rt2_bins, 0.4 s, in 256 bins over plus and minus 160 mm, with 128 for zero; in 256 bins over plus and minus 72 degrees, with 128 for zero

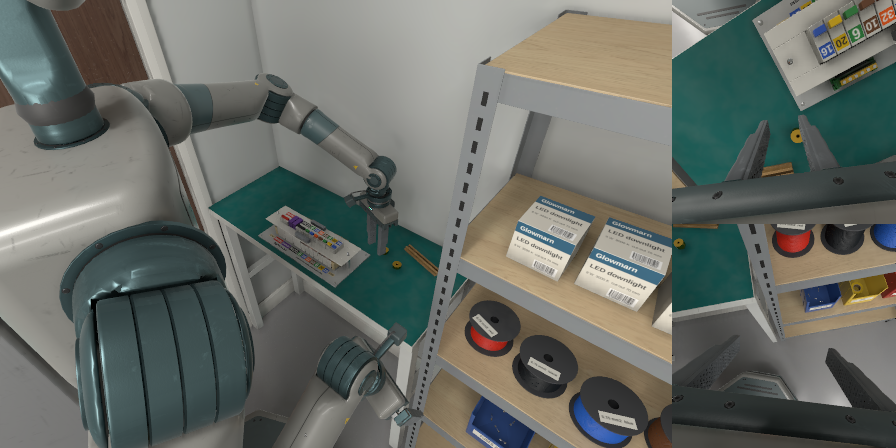R 373 -161 133, 46 12 -88, 3 -99 -12, 128. L 600 240 73, -1 0 -100, 2 100 0, 43. Base. Camera 122 -442 883, 34 67 -66, 87 -49 -5

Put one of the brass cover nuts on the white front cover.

0 128 127 128 128 128 128 0 147 104 113 127 128 148 169 128 128 128
